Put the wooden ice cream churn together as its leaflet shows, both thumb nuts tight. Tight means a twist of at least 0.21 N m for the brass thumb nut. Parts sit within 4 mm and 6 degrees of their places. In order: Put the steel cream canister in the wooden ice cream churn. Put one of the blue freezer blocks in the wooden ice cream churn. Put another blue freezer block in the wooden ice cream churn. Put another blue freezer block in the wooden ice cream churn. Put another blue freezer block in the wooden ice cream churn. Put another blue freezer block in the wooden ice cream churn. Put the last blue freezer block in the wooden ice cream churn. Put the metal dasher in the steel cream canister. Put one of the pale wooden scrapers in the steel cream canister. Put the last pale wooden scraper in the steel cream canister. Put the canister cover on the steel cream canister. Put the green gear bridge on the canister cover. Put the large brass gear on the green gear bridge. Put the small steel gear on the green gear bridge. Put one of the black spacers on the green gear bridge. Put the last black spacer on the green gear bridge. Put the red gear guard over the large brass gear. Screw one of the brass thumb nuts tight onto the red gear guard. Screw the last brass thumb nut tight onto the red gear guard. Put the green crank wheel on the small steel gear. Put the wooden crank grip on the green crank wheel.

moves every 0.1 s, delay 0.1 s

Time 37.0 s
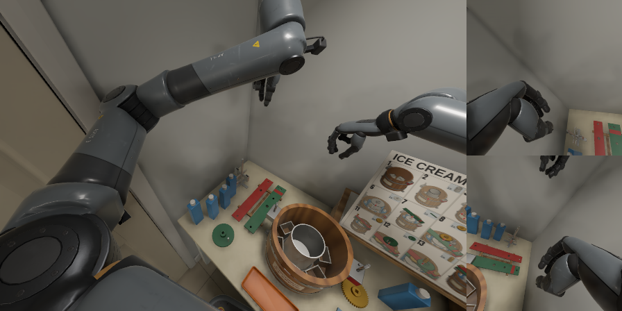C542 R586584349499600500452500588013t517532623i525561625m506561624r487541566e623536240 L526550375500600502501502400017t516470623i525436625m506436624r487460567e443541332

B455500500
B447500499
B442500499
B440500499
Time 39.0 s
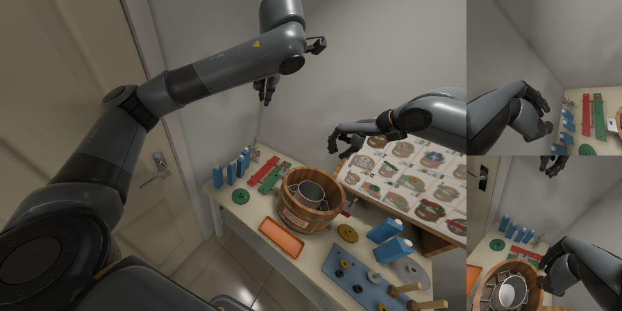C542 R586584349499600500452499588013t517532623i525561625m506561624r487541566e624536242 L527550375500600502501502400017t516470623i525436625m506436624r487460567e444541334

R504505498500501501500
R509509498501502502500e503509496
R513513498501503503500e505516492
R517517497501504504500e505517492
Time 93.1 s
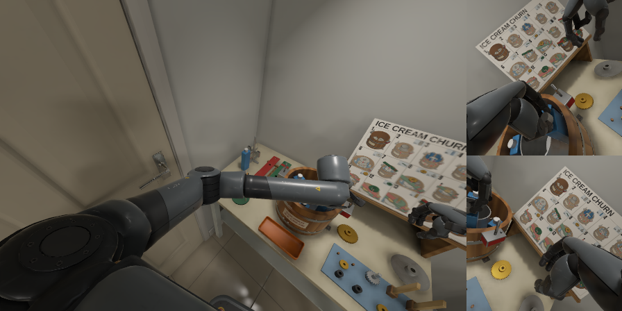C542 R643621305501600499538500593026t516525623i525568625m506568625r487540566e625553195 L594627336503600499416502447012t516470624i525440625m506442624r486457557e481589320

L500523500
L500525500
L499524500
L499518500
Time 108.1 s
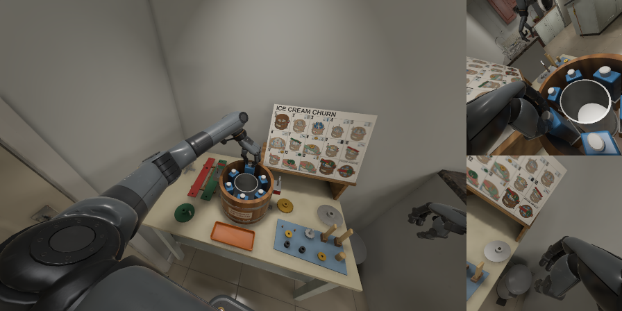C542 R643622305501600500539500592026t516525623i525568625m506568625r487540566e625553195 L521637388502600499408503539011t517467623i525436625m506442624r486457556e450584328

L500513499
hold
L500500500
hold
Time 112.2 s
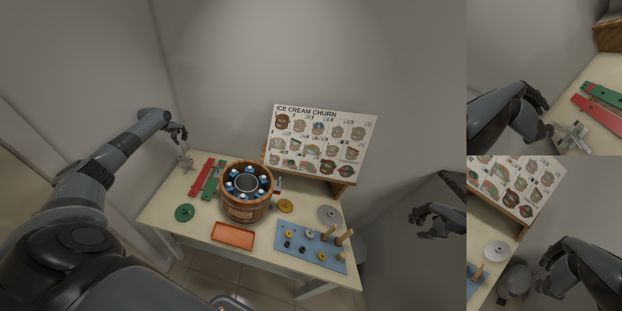C542 R643621305501600500539500592026t516525623i525568625m506568625r487540566e625553195 L428628425502600502453503412028t516476624i526431625m506431624r487460567e410577315

hold
hold
hold
L501509501499499501500
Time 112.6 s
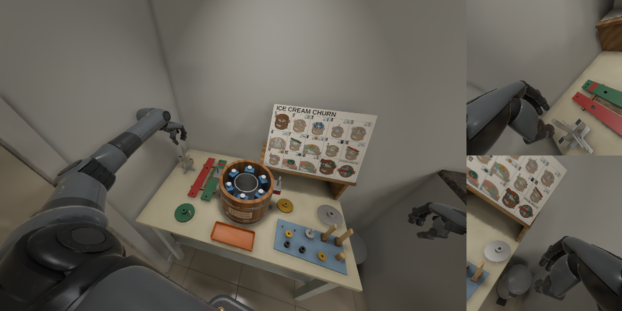C542 R643621305501600500539500592026t516525623i525568625m506568625r487540566e625553195 L427628425502600503453503412028t516476624i526431625m506431624r487460567e410577315

L501519501498499501500
L501526501498500501500
L501529501
L500524500500500500500
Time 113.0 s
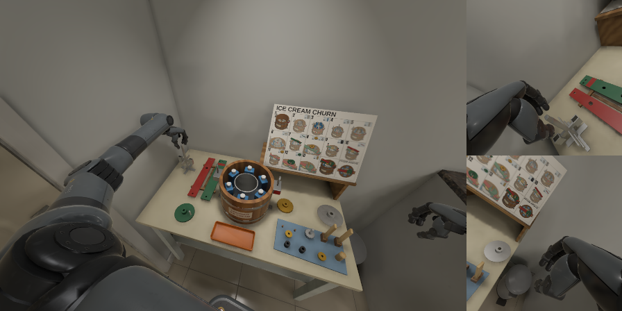C542 R643621305501600500539500592026t516525623i525568625m506568625r487540566e625553195 L427639426501600500454500411028t516476624i526431625m506431624r487460567e414581317

L500516500t500496500i500504500m500503500
L500508500t500494500i499506500m500505500
hold
Lt500495500i499506500m500505500
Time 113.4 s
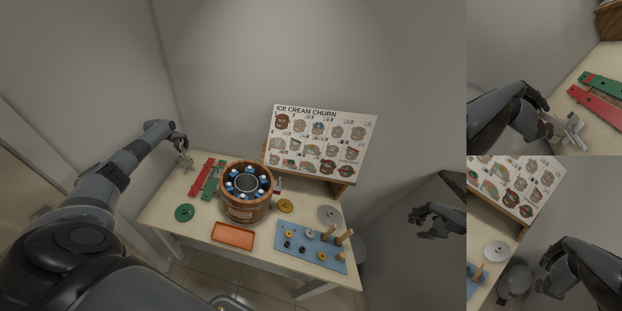C542 R643621305501600500539500592026t516525623i525568625m506568625r487540566e625553195 L427644426501600500454501411019t516471624i525436625m506435624r487460567e416582317

Lt500495500i499506500m500505500
Lt500495500i499506500m500505500
Lt500495500i499506500m500505500
Lt500499500i499507500m500505500
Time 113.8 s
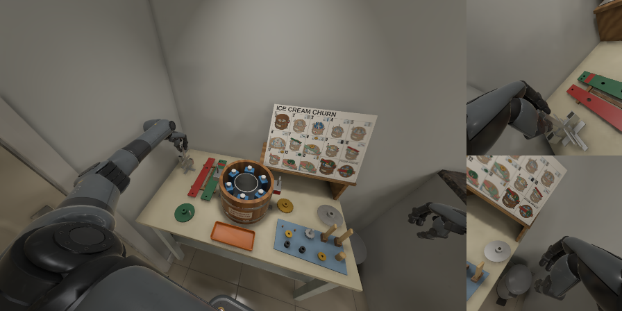C542 R643621305501600500539500592026t516525623i525568625m506568625r487540566e625553195 L428643426501600500454501411009t516467624i524442625m506441625r487460567e416582317

Li500501499m500505500
Lm500505500
Lt501499499m500505500
Lt501490497i499509498m500502498r500500499
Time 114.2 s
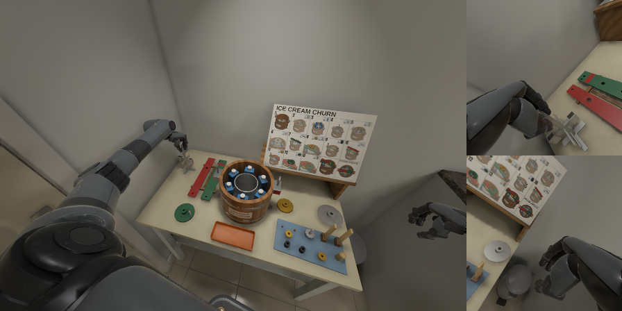C542 R643621305501600500539500592026t516525623i525568625m506568625r487540566e625553195 L427643426501600500454501411006t516467624i524442625m506447625r487460567e416582317

Lt502482494i499514496m500505496r500500497
Lt503475491i499517495m500507495
Lt503479493i499515495m500505497r500500497
Lt503484494i499513495m500502499r500500497
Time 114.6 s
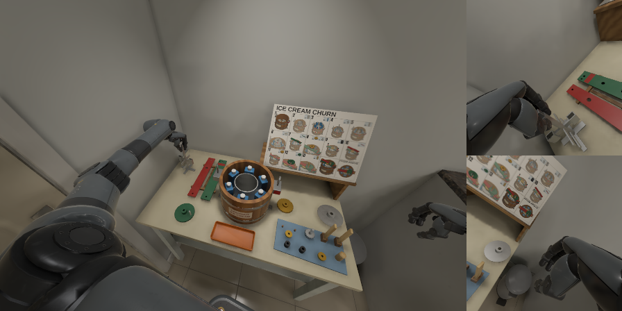C542 R643621305501600500539500592026t516525623i525568625m506568625r487540566e625553195 L427643426501600500454501411001t515464623i524443626m506451622r487460564e416582317

L500498500t503485495i499514495r500500497
L500491500m500500501r500500497
L500481499r500500497
L503465499t504483494i499515494m500501499
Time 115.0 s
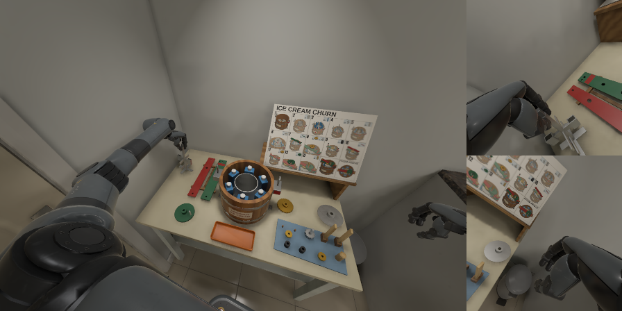C542 R643621305501600500539500592026t516525623i525568625m506568625r487540566e625553195 L427640425501600500454501411001t515464623i524443626m506450623r487460560e414581316

L509451498r500499498e485482497
L518443497t505481493i499516493m500502498r500499498e486479498
L527442495t505479492i499517493m500503499e490480499
L537446493500499500500t505478491i499518493m500503499r500499499
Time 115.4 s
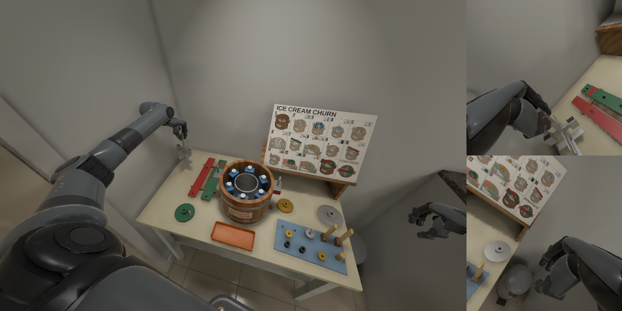C542 R643621305501600500539500592026t516525623i525568625m506568625r487540566e625553195 L435616424501600501454501411001t515464623i524443626m506450622r487459557e409573315

L545452491
L551460488r500498499
L554466485
L557472482499499499500
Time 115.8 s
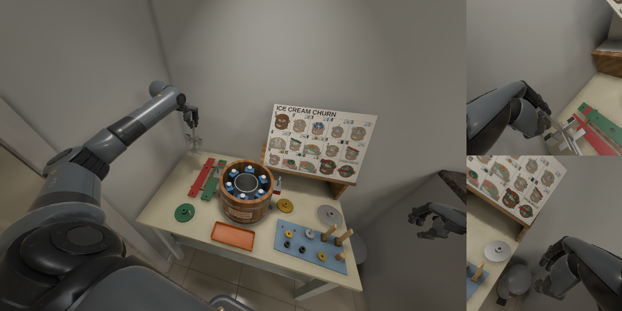C542 R643621305501600500539500592026t516525623i525568625m506568625r487540566e625553195 L456598419500600501455501411000t515463623i524443626m506450622r486457556e409569317

L558477478
L557482472
L555486467500500500500t506479492i498520492
L552489461e508502505
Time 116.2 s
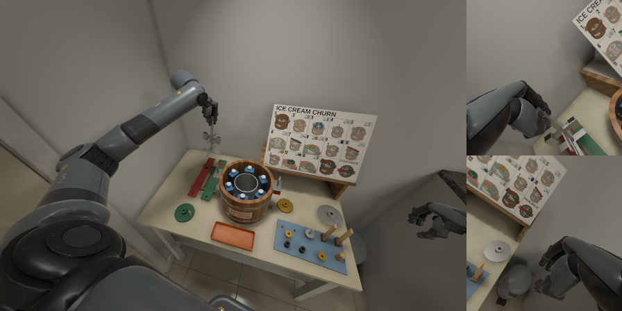C542 R643621305501600500539500592026t516525623i525568625m506568625r487540566e625553195 L482590408501600501456501410000t515463623i524443626m506450622r486457556e414570320

L549492457e507502504
L546494453e508504504
L543497450499499500500e509505504
L539501448
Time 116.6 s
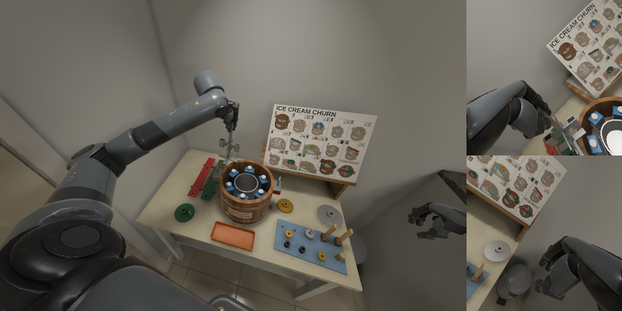C542 R643622305501600500539500592026t516525623i525568625m506568625r487540566e625553195 L502588387500600501457501410000t516463623i524443626m506450622r486457556e417572322

L535506449m500501500
L527515459
L519522471
L510522485
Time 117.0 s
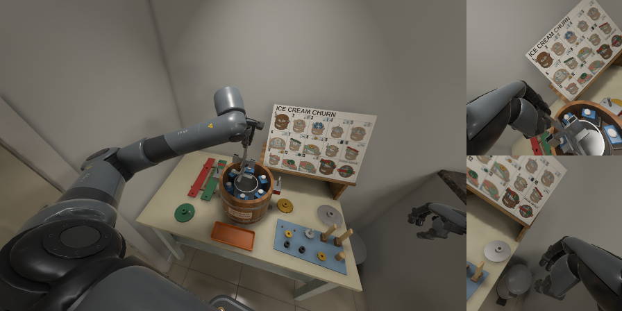C542 R643622306501600500539500592026t516525623i525568625m506568625r487540566e625553195 L515594369500600501457501410000t516463623i524443626m506450623r486457556e421577323

L503518495
L500510499
hold
hold
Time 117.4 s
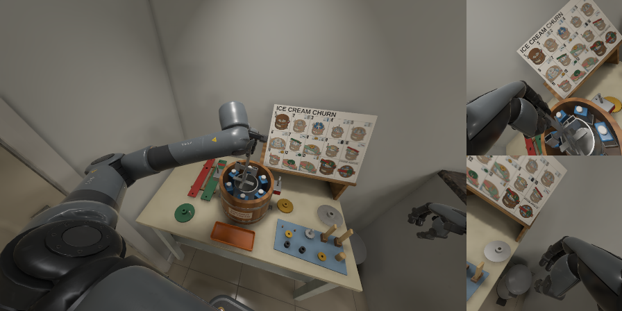C542 R643622305501600500539500592026t516525623i525568625m506568625r487540566e625553195 L516599368500600500457500410000t516463623i524443626m506450622r486457556e421579322

L500499500
L500500500501499500500
L499500498502497498500
L498500497504495495500i498521491
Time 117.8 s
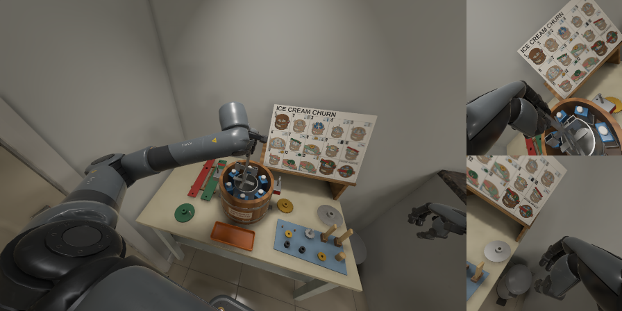C542 R643622305501600500539500592026t516525623i525568625m506568625r487540566e625553195 L516599368502600502459502409000t516463623i524443626m506450622r486457556e421580321

L498500497505493494500
L498500496504494494500
L499500498502496497500
hold
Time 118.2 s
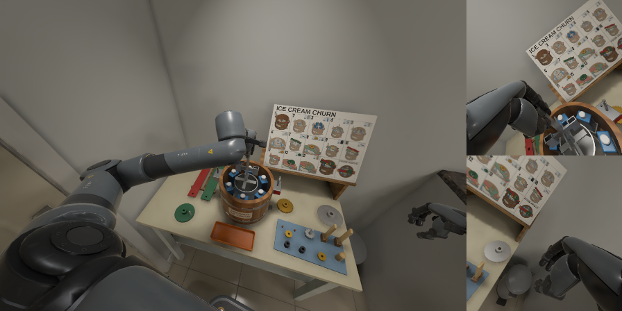C542 R643622306501600500539500592026t516525623i525568625m506568625r487540566e625553195 L516599367509599508468510406000t516463623i524443626m506450622r486457556e418582319

L500500500500500500500
hold
hold
L499502499500500499500
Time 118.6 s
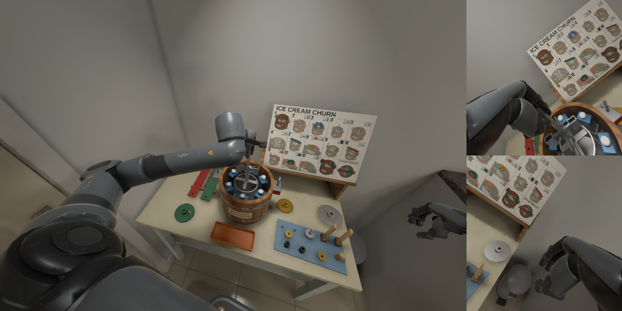C542 R643622305501600500539500592026t516525623i525568625m506568625r487540566e625553195 L515600367509599508468510406000t516463623i524443626m506450622r486457556e418582318

L499506499501500498500
L500508500
L500510500t506479492i498521490m500500501
L500514500
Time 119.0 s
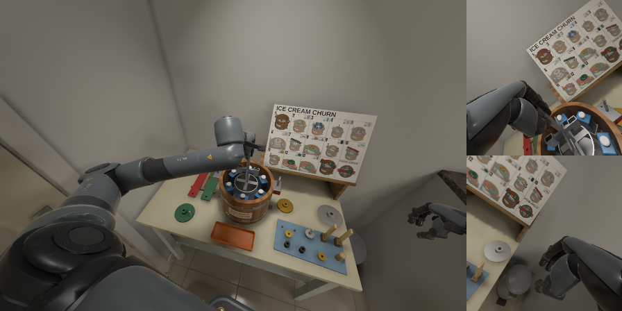C542 R643622305501600500539500592026t516525623i525568625m506568625r487540566e625553195 L515603367510599509468512406000t516463623i524443626m506450623r486457556e417584317

L500517500
L500523499e496506495
L500529499e496508493
L500531500e498511492
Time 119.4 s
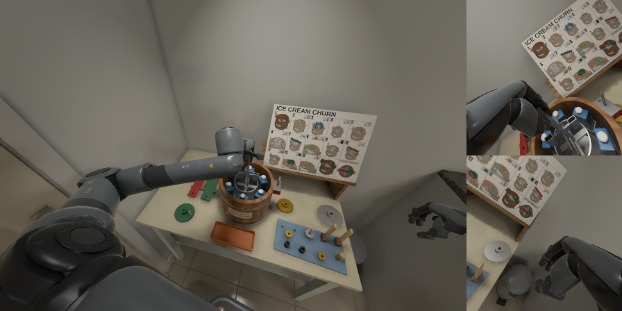C542 R643621305501600500539500592026t516525623i525568625m506568625r487540566e625553195 L515613367510599509468512406000t516464623i524443626m506450623r486457556e416587314

L500532500e498511492
L500532500
L500531499
L500529499
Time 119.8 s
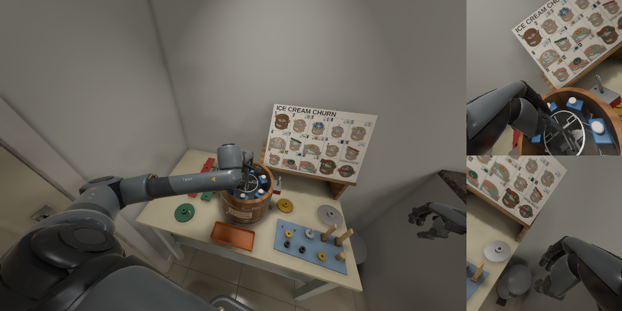C542 R643621305501600500539500592026t516525623i525568625m506568625r487540566e625553195 L516627367510599509468512406000t516464623i524443626m506450623r486457556e416592311

L500527499
L500519500
L500512500
hold
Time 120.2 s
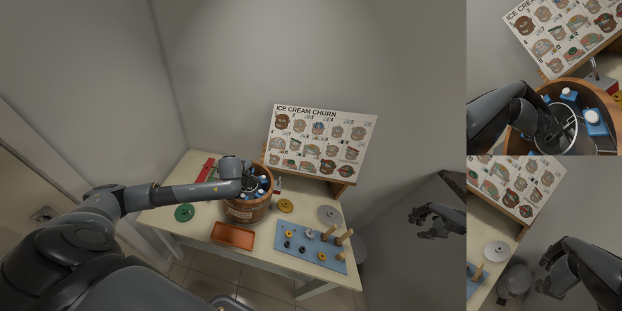C542 R643621305501600500539500592026t516525623i525568625m506568625r487540566e625553195 L516637367510599509468512406000t516464623i524443626m506450623r486457556e417595309

L500501500
hold
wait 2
L499499500499501500500
L499499500499501501500
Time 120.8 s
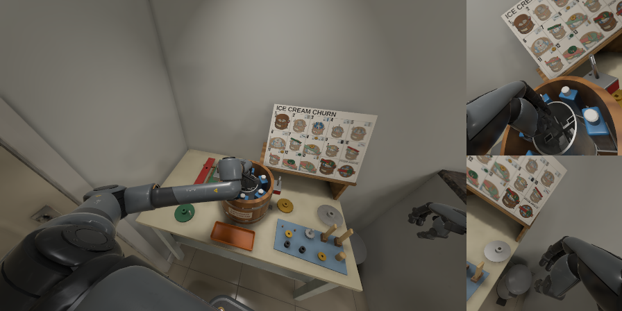C542 R643621305501600500539500592026t516525623i525568625m506568625r487540566e625553195 L516637367510599508468511406000t516464623i524443626m506450623r486457556e417595309

hold
L500500500
L500502500
L500504499t507479492i498522490
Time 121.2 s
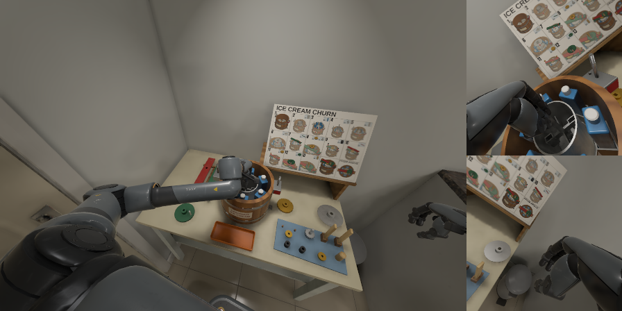C542 R643621305501600500539500592026t516525623i525568625m506568625r487540566e625553195 L515637367510599508467511406000t516464623i524443626m506450623r486457556e417595309

L500505499
L499504500
Li498521491
L500500500500500500500
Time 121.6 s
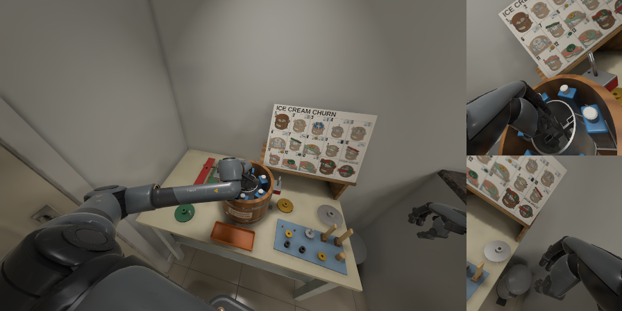C542 R643621306501600500539500592026t516525623i525568625m506568625r487540566e625553195 L516639367510599508467511406000t516464623i524443626m506450623r486457556e417596309

L499500500
L499500500i498523490
hold
hold
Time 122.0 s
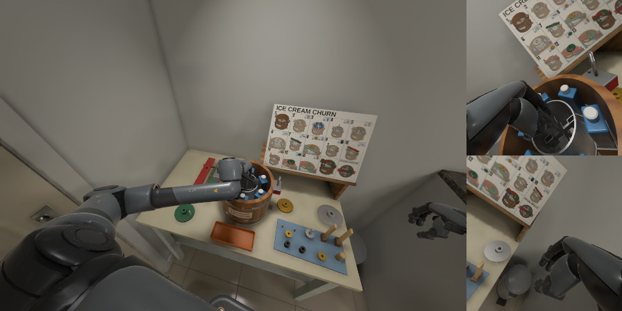C542 R643621305501600500539500592026t516525623i525568625m506568625r487540566e625553195 L515638367510599508467511406000t517463623i524443626m506450623r486457556e417596308

hold
Lt506480493i498521491
L499500500499500500500t503490497i499510496
Lt500501500i500499500
Lm500499500
Lt500502500i500499500m500498500
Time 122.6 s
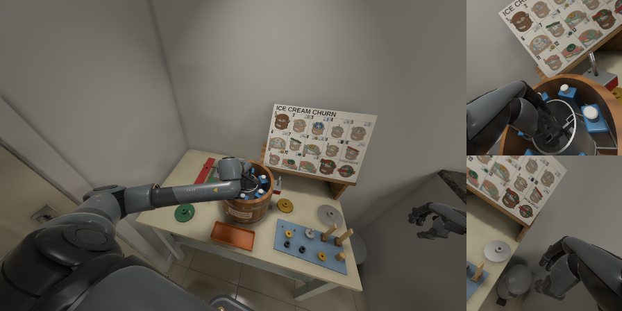C542 R643621305501600500539500592026t516525623i525568625m506568625r487540566e625553195 L515638367510599507467510406003t516465623i525441626m506450623r486457556e417595309

Lt500502500i500499500m500497500
Lt500503499i500498499m500495500
Lt500508500i501488500m500485501r500502504
Lt500507500i501488499m500483501r500501505
Lt501504501i501495499m500488501r500501505
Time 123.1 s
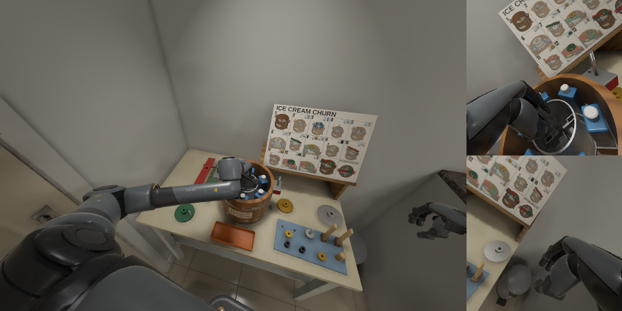C542 R643621305501600500539500592026t516525623i525568625m506568625r487540566e625553195 L515639367510599507467510406016t516470623i525434626m506440624r487458558e417595308

Li500502499m500497501r500501506
L500495500i500504499r500501505
L500488500t500499500r500501504
L500478500500501501500m500501500
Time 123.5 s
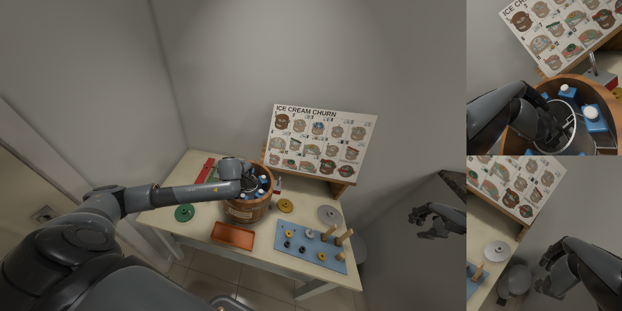C542 R643621305501600500539500592026t516525623i525568625m506568625r487540566e625553195 L515637367510599507467510406022t517472624i525433625m506434625r487459565e416595309

L500468500500502501500i500501500r500500501
L501467498500506502500r500500501
L502474495499511503500
L504482493498515504500
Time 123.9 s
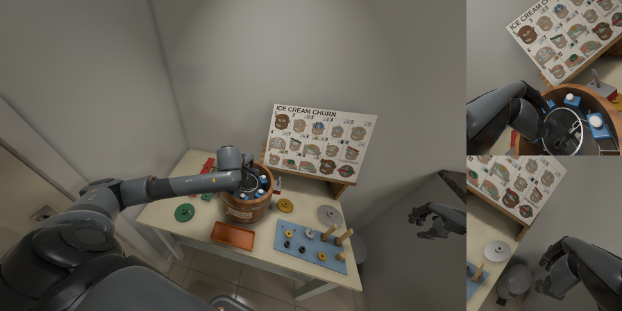C542 R643621305501600500539500592026t516525623i525568625m506568625r487540566e625553195 L515624367508599507460509409021t517472624i525434625m506434625r487460567e415589312

L505488492498516504500
L506493489498516504500
L506496487498516504500
L505499489498513503500
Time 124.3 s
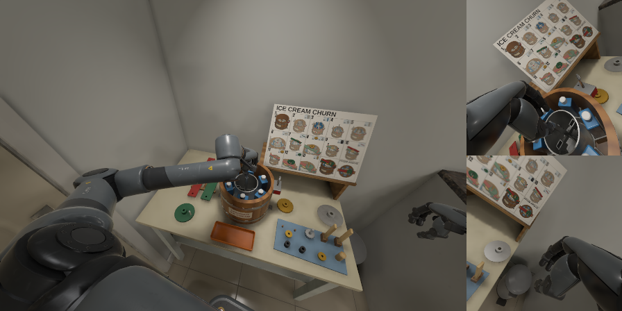C542 R643621305501600500539500592026t516525623i525568625m506568625r487540566e625553195 L518620362503600503439504421021t517472624i525435625m506434625r487460567e415584315

L503502492498509501500
L501503495498505501500
hold
L500500500500500500500
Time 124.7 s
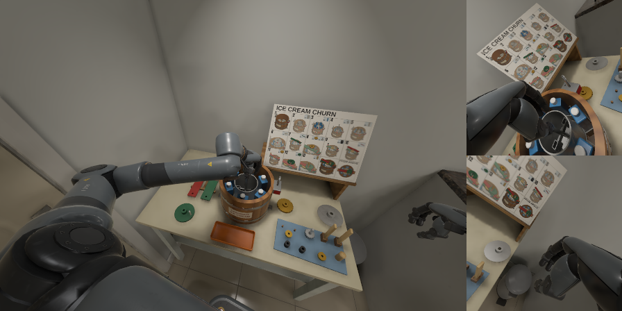C542 R643621305501600500539500592026t516525623i525568625m506568625r487540566e625553195 L519620359500600500430500429021t517472624i525435625m506434625r487460567e415583316

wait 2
Lt500502500i500497501m500501499
Lt499511502i501487503m500510492
Lt500525502i503473502m500518476
Lt500535499i503469499m500521463
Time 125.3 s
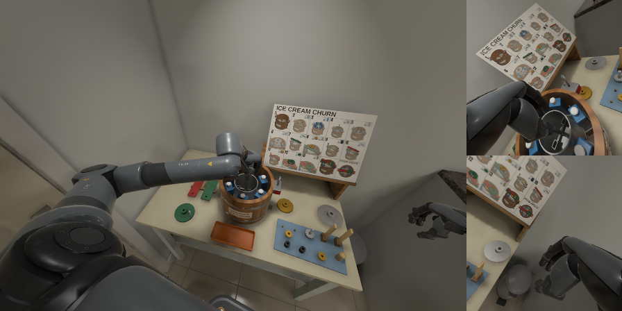C542 R643621305501600500539500592026t516525623i525568625m506568625r487540566e625553195 L519620359500600500430500429027t516477625i526427627m506440620r487460567e415583316

Lt501531496i503473496m500512461
Lm500502476
Lm500500488
Lm500500496
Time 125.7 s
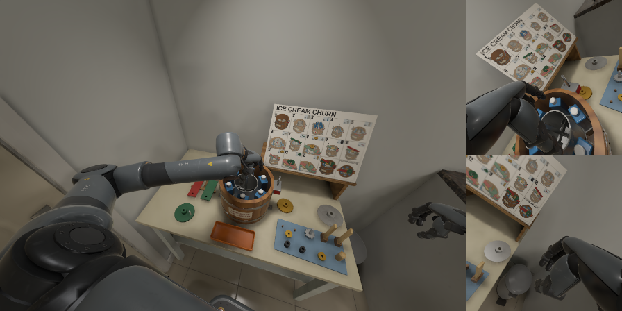C542 R643621305501600500539500592026t516525623i525568625m506568625r487540566e625553195 L519620359500600500430500429069t517511622i529396624m506455578r487460567e414583316

Lt500501500
hold
L501500500t500493502i500505502m500500499
L509500493500502500500t500488502i499512502e505500504
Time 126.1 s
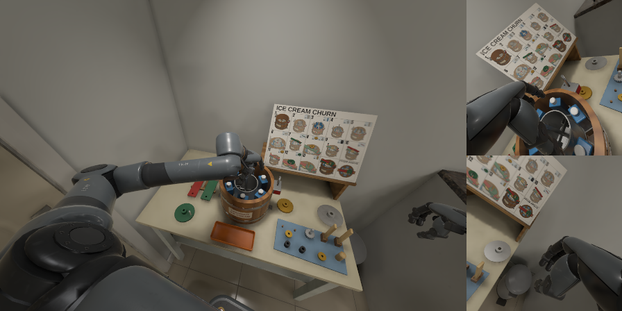C542 R643621305501600500539500592026t516525623i525568625m506568625r487540566e625553195 L519620359500600500430500429070t517512622i529395624m506456575r487460567e415583316

L520500483500505500500i499516501e512504506
L527499478500507500500t500489500e518507507
L530500476500507500500t499489500i499508499e521508508
L537500471500509500500t500489500i499510500
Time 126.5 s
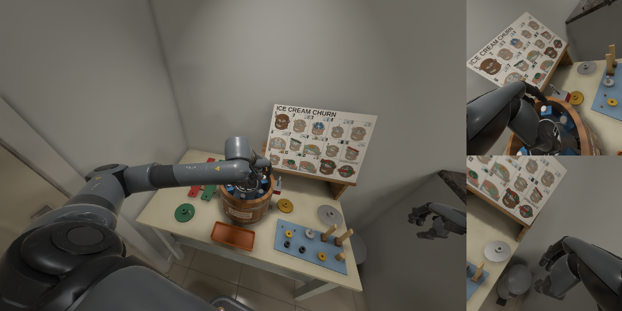C542 R643622305501600500539500592026t516525623i525568625m506568625r487540566e625553195 L530621350500600500424500435047t517497624i527412625m506456575r487460567e422586319

L545501466500511499500t500487500i499512500
L551502466500512499500t500489500i499512500
L553503468500512500500t500490500i499512500
L554504471500513500500t500492500i499512500
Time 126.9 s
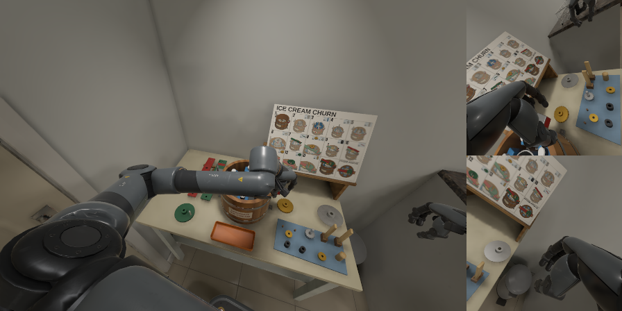C542 R643621305501600500539500592026t516525623i525568625m506568625r487540566e625553195 L552621336500600500413500450026t517484624i526426625m506456575r487460567e441590323

L556505474500513499500t500493500i500505500
L557508478500513499500t500492500i500506500e551498502
L557511481500513499500t500500499i500504499e551495499
L557515484500513499500t500493498i499512497m500500498r500500498
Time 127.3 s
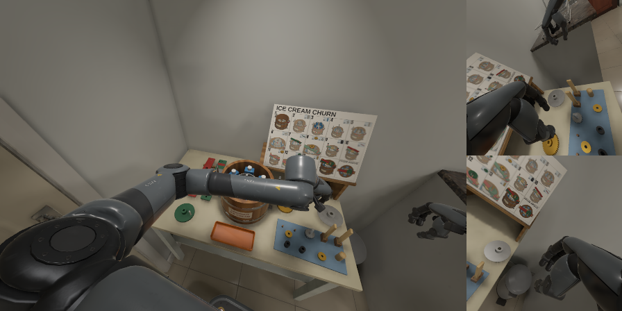C542 R643621305501600500539500592026t516525623i525568625m506568625r487540566e625553195 L577625326500600500405500468014t517476624i525434625m506456575r487460567e464590325

L556519487500513499500t500497500i500501500m500501500r500501500
L548526490500512498500t500495499i500503499m500501500r500500499
L537532493500511498500t500502501i501495502m500500501r500500501
L522531497500507498500t500501500i500499500
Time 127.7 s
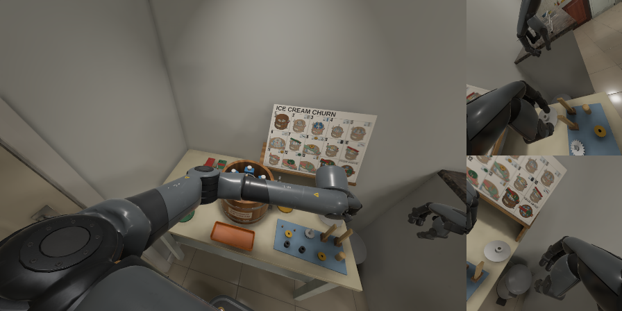C542 R643622306501600500539500592026t516525623i525568625m506568625r487540566e624553195 L598636321500600499401500487008t517472623i525439624m506457575r487460566e483589319

L509525500500504498500t501493499i500506499m500499499r500500499
L501515501t500499500i500499500m500499500r500500501
L499505501t500499501i500497501
Lm500500501r500500501
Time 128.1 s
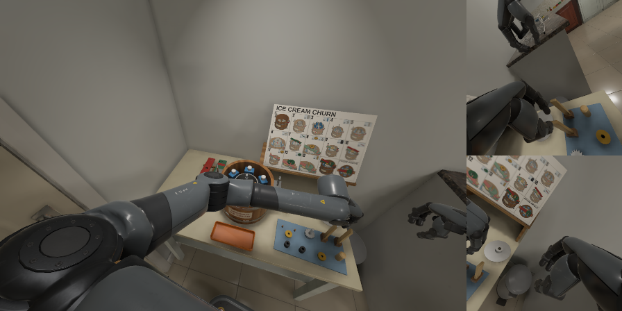C542 R643621305501600500539500592026t516525623i525568625m506568625r487540566e625553195 L601643321501600499400501491008t517471623i525438624m506456574r487460567e486590316

hold
L500501500
L500508500500499501500
L499517499500498501500
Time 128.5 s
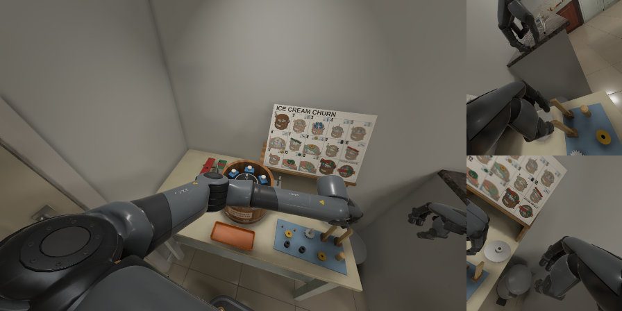C542 R643621305501600500539500592026t516525623i525568625m506568625r487540566e625553195 L601645321501600499400501490009t517472624i525435625m506456575r487460567e486591316

L499519499
L499517500501499500500t500496500i500502500
L500510500t500493500i500506500
hold
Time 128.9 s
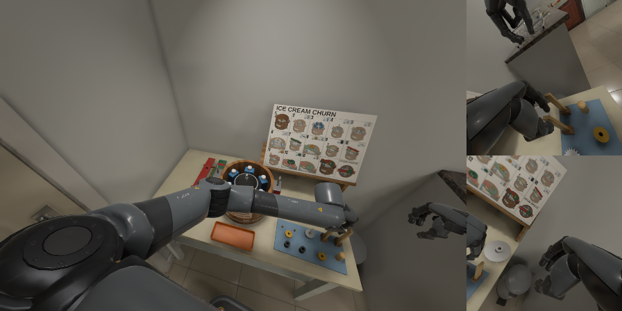C542 R643621305501600500539500592026t516525623i525568625m506568625r487540566e625553195 L601652321501600500401501488004t517468624i525439625m506456575r487460567e487593314

Lt500494500i500506500
Lt500494500i500506500
Lt500494500i500506500
Lt500498499i500503499
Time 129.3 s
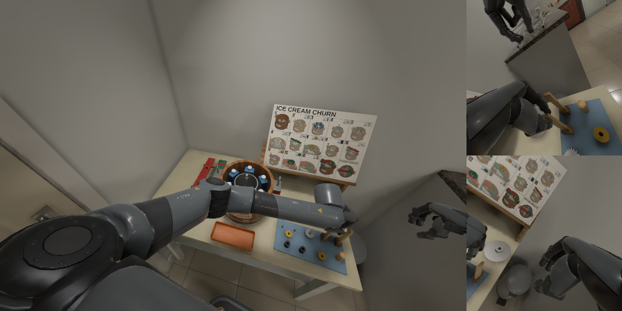C542 R643621305501600500539500592026t516525623i525568625m506568625r487540566e625553195 L601652321501600500401501488000t517463625i524443626m506456575r487460567e487593314

Lt501495498i500506498m500500499r500500499
Lt501491496i499509496m500500497r500500497
Lt501488496i499511495
Lm500500497r500500497
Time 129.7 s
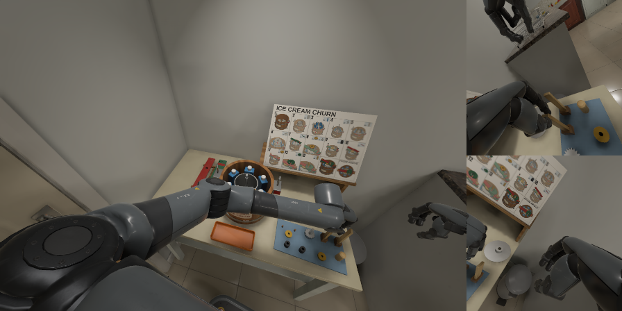C542 R643621305501600500539500592026t516525623i525568625m506568625r487540566e625553195 L601652321501600500401501488000t516462623i524444625m506456573r487460565e487593314

Lt502489497i499511496m500500497r500500497
Lt503489497m500500497r500500497
L500495500m500500497r500500497
L500488500
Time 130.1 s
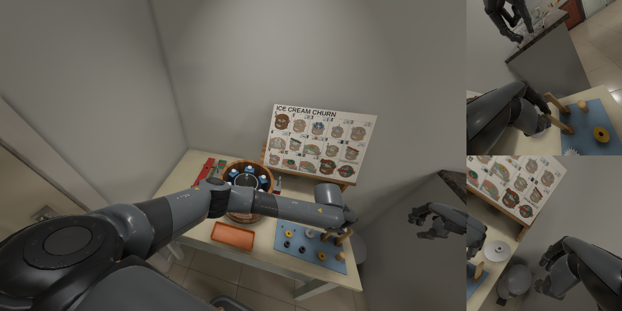C542 R643621305501600500539500592026t516525623i525568625m506568625r487540566e625553195 L601651321501600500401501488000t516462624i524444625m506456569r487460561e487593314

L499484500m500500497r500500497
L499483500
L499479500500499500500e498491508
L499474500499497500500t504489496m500500497r500499498
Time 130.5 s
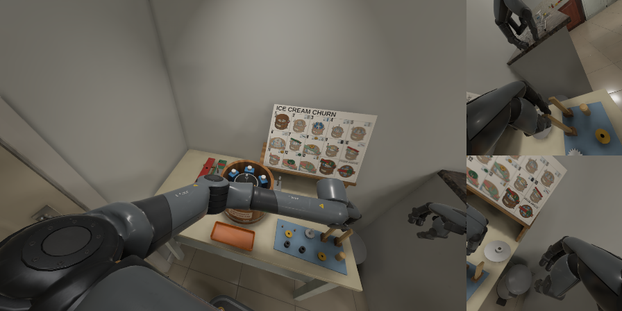C542 R643621305501600500539500592026t516525623i525568625m506568625r487540566e625553195 L600643321501600500401501488000t516462624i524444625m506456566r487460558e486591316

L496465502500493500500
L491456505500488500500
L485452508500485500500t503489497m500499499r500498499
L478452511500482501500
